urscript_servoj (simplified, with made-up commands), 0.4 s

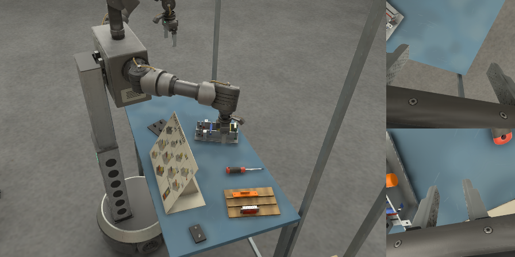R joints 95 52 -122 113 -62 -8 -4, 438 -372 989, 0 0 -100, -47 -88 0, 33. L joints 136 24 -96 129 -71 41 -160, 361 140 1333, 0 0 -100, 0 100 0, 110. Torso joints 895. Base. Camera -248 -1452 2124, 33 69 -64, 91 -42 0
right: servoj([1.6549, 0.9110, -2.1375, 1.9653, -1.0821, -0.1374, -0.0714])
right: rq_move(177)
left: servoj([2.3739, 0.4266, -1.6705, 2.2588, -1.2468, 0.7073, -2.7958])
left: rq_move(0)
set_torso([0.895])
set_base([0.000, 0.000, 0.0000])

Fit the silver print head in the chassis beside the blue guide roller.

right: servoj([1.6779, 1.1838, -2.1314, 1.8251, -1.1061, -0.0742, -0.5106])
left: servoj([2.3751, 0.4264, -1.6707, 2.2575, -1.2479, 0.7088, -2.7975])
set_base([0.000, 0.000, -0.0002])
